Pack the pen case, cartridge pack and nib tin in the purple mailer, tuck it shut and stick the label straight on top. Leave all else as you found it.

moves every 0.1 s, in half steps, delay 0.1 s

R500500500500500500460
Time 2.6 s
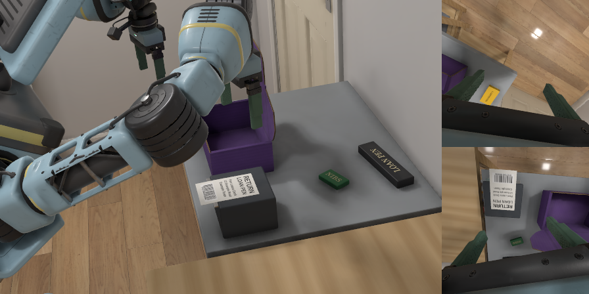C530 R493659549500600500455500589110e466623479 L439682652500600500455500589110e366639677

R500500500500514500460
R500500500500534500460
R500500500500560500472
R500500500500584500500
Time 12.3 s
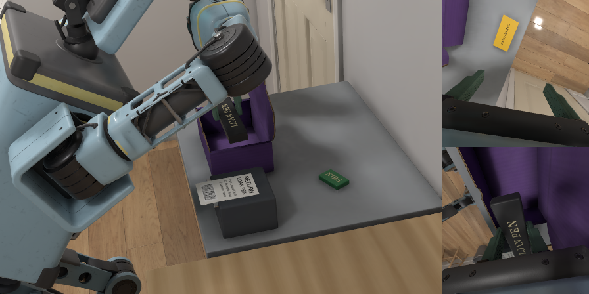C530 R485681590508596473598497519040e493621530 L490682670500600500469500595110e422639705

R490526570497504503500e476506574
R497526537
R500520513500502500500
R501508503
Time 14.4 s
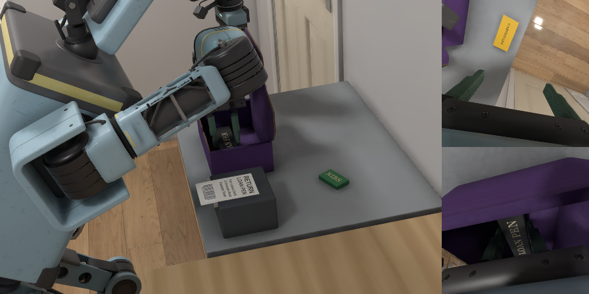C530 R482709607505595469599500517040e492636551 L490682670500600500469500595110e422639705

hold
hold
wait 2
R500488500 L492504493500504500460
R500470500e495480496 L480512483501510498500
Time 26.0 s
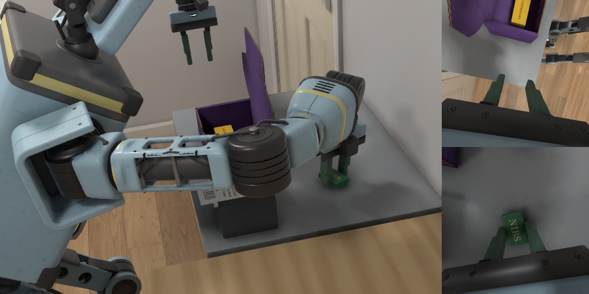C530 R538708562492599512584500554035e499649492 L469677654505596471401501484040e404640714

R450422474494508492500
R430424463492508491500e469454446
R417428463493510489500
R411432470492512491500
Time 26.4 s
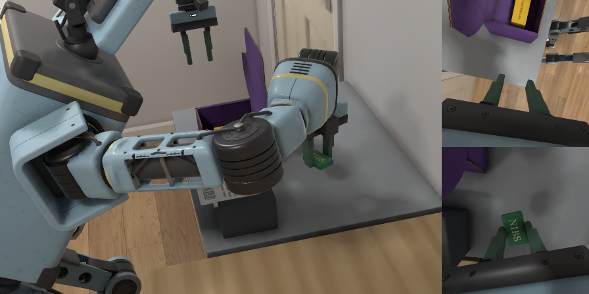C530 R528693557499600509587496549035e494641483 L469677654505596471401501484040e404640714

R404440484492514493500
R399450501493516496500
R400464529496518499500e496462518
R407478556500518500500e515474547
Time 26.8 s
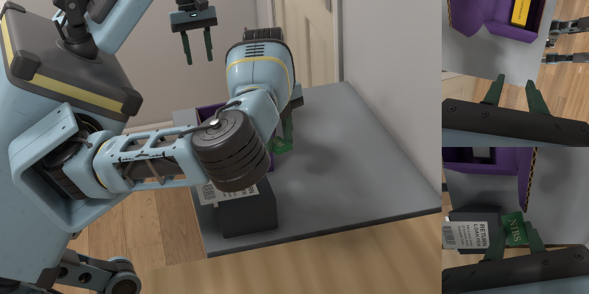C530 R507680553506600504591493540035e488634476 L469677654505596471401501484040e404640714

R418494581505518504500
R430508595508518507500
R448520605512516510500
R464530608512512510500e524498589
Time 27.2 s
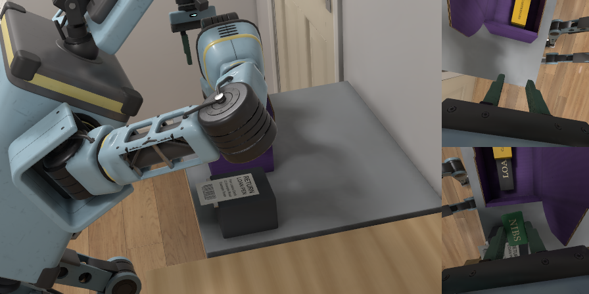C530 R489678569505600506596493527035e493629490 L469677654505596471401501484040e404640714

R481536599510510509500
R493540582510510509500
R499536550
R502530520503504503500
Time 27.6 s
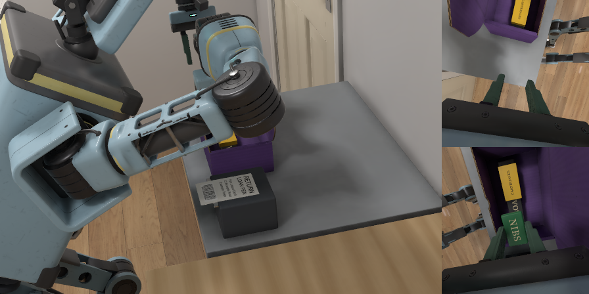C530 R484685590499599512598499518035e497630508 L469677654505596471401501484040e404640714

R501516504
hold
R500500500
hold
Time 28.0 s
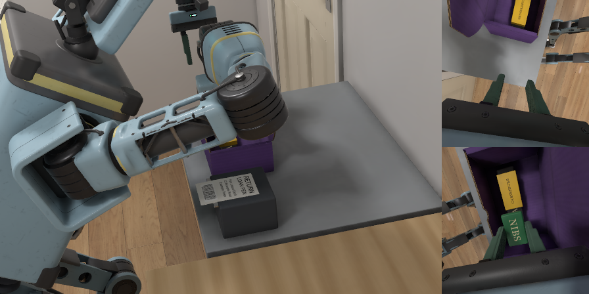C530 R484689593498599514599500516035e498633510 L469677654505596471401501484040e404640714

hold
R503506499
R503514499
R502526501
R502534501
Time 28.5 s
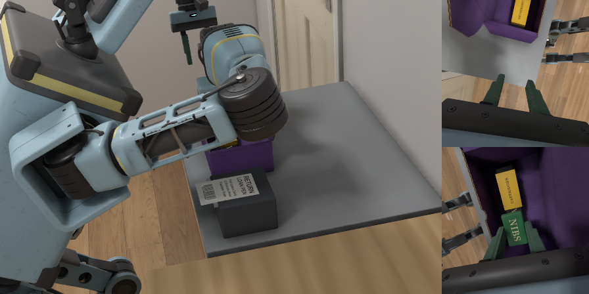C530 R484691593498599514599500516035e499633509 L469677654505596471401501484040e404640714

R500540500
R500540500
R500538500e504514499
R500530500e502506501
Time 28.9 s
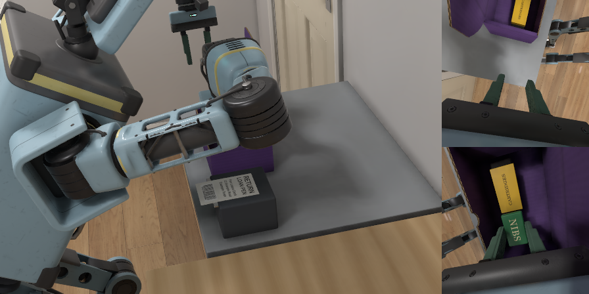C530 R485700593498599513599500516035e500638510 L469677654505596471401501484040e404640714

R500524500e502506501
R500516500e503508499
R500514500500500500505
R500510500500500500510
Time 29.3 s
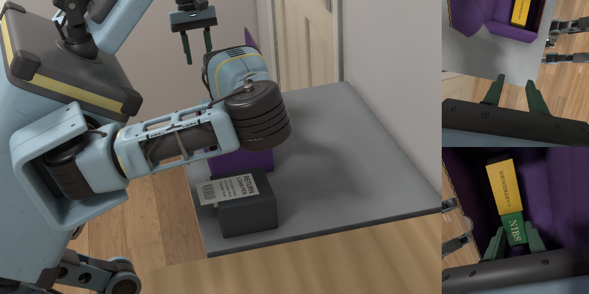C530 R485704593498599514599500516036e500639510 L469677654506596471401501484040e404640714

R500508500498500499509
R500504500
hold
hold
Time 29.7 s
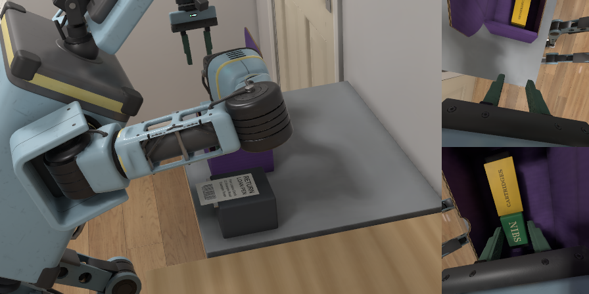C530 R485705593498599514599499516045e501640511 L469677654505596471401501484040e404640714

hold
R500488500
R500474500
R500452500
R500434500
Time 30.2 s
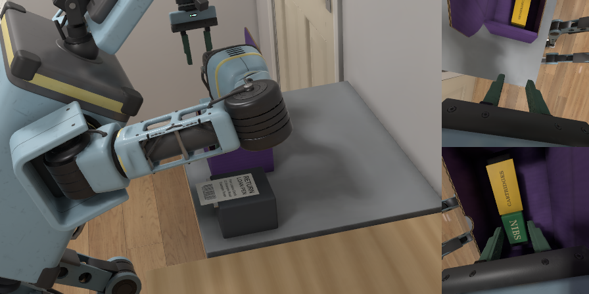C530 R485702593498599514599499516045e500639510 L469677654505596471401501484040e404640714

R500424500
R501428498
R503444499e490472497
R500466500e494482500
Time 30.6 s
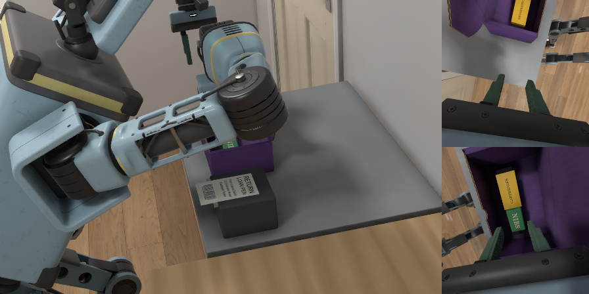C530 R485687593498599514599499516045e498632509 L469677654505596471401501484040e404640714

R499484502e496488499
hold
hold
hold
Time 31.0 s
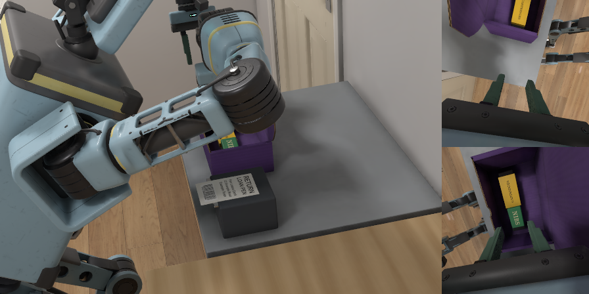C530 R485682593498599514599499516045e497629509 L469677654505596471401501484040e404640714

B496501498
B486506491
B472512482
L494498500500500500500 B460518474
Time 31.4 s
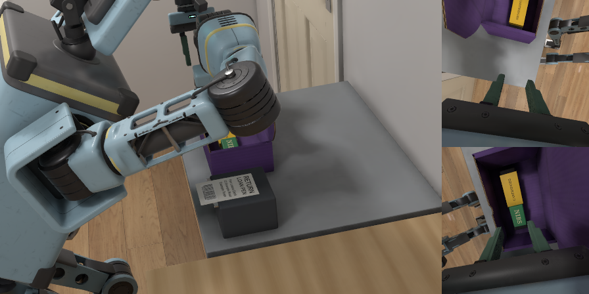C530 R482683591498599514599500515045e494629508 L467677652504596471401500485040e403640714

B452522469
B448524466
R500500500 B451522468
B458519472
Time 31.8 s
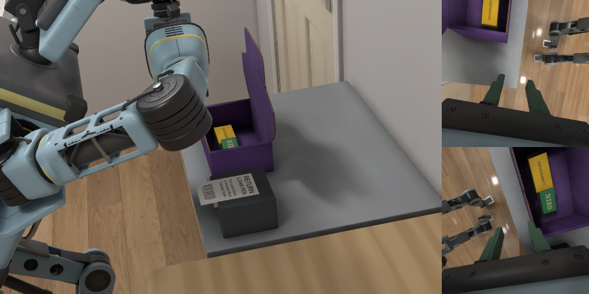C530 R460682584500599514600499505045e467629501 L451677647502596471400500495040e395640714

B469514479
B482508487
hold
hold
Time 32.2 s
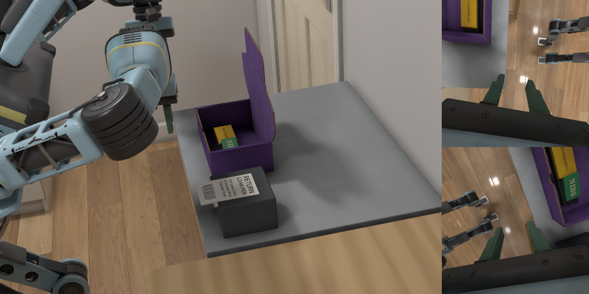C530 R447682581501599514600499500045e446629497 L442677644500596471400501500040e388640714

hold
hold
hold
hold
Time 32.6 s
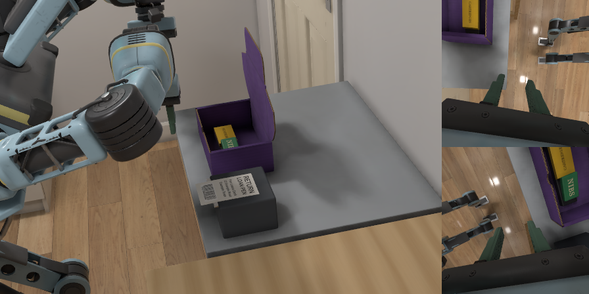C530 R448682581501599514600499500045e447629497 L443677644500596471400500500040e389640714

L500500500
hold
hold
hold
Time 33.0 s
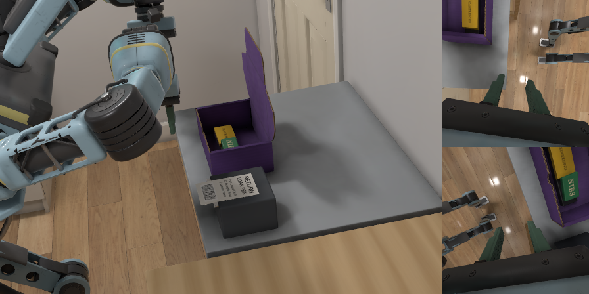C530 R448682581501599514600499500045e447629497 L443677644500596471400500500040e389640714

R504498499503510505490 L514498502496498499504
R511496497507524513500 L530494505490494499500
R520490496513542525500 L555490511485488500500
R527484494516556535500 L581484517482484496500
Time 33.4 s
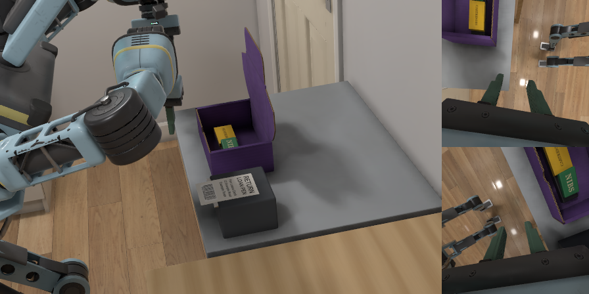C530 R450682581496598517599506488035e447630495 L447676645502594466400501497044e389641714

R533480494516562543500 L603480520480480496500
R537478495513562546500 L615478520481476494500e541500475
R540476494512560548500e496518473 L620478517483474495500e548494467
R542474494511560550500 L622476512485474493500e555490459
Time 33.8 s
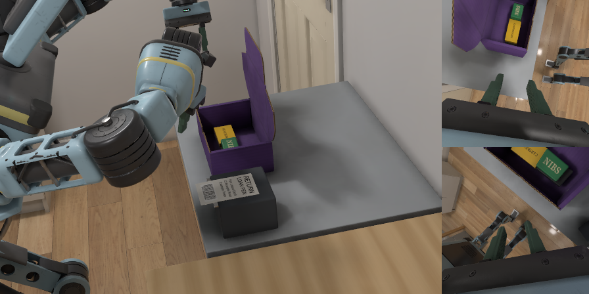C530 R457677579477591535576539449035e446636488 L470672649511588454402502481044e396642710

R542474494511558552500 L609476493487478494500
R544474495510556554500 L593480479489480496500
R545470496508554553500 L561486473492486498500
R548470494508552555500 L533492475496492499500
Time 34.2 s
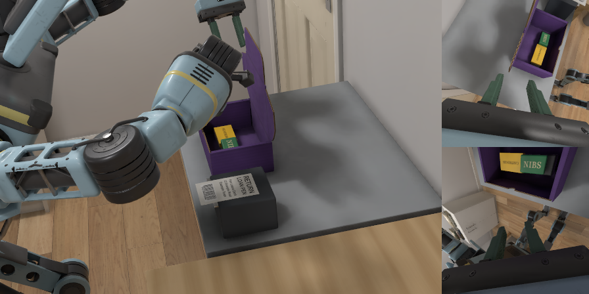C530 R467671578464575555528565430035e446640484 L492667647520583448406501466044e408641700

R547470496509550557500
R549470497508548559500 L502500494
R552468495508546561500
R554468494510544562500e500514494 L500500500
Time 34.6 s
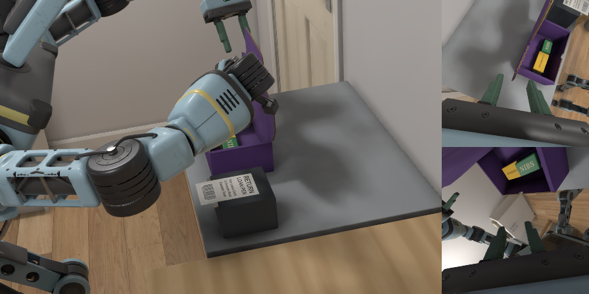C530 R477665577459553574471570434035e446645482 L494666644521583448407501464044e411640697

R557468493512542562500
R559466493512540562500
R560468496511536564500
R564468497513534565500
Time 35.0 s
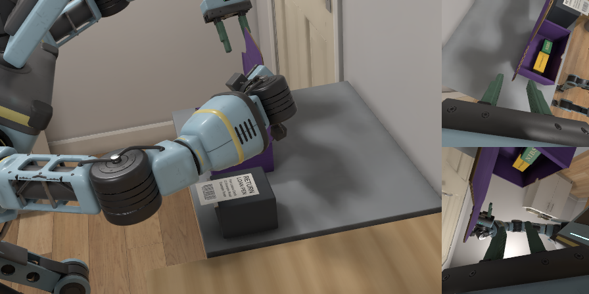C530 R490657575466528590424549457035e446649481 L494666644522583448407502464044e411641697

R567472500512532567500
R568474503514528563500
R553482506511520550500
R536488507509514532500
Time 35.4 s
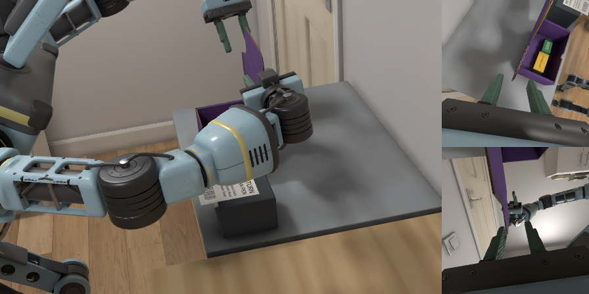C530 R504651575479505598403510479035e448653484 L494666644522583448407501464044e411641697

R518494504503508516500
hold
R499500502
hold
